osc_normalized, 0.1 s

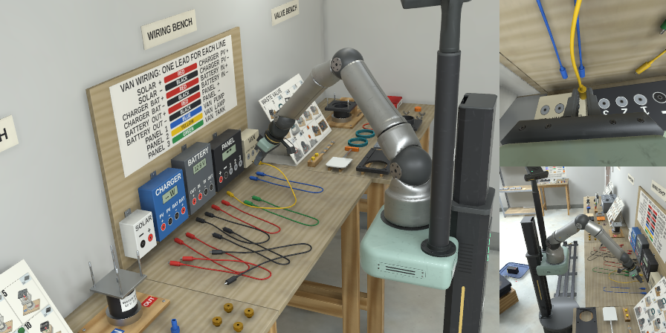R 667 -291 86, 57 -8 -82, 13 99 0, 13. Base. Camera -273 1567 951, 43 -81 -39, -90 -44 -8

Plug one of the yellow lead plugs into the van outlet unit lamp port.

[0.034, -0.048, 0.013, -0.003, 0.003, 0.050, 0.99, 0.000, 0.000, 0.000]
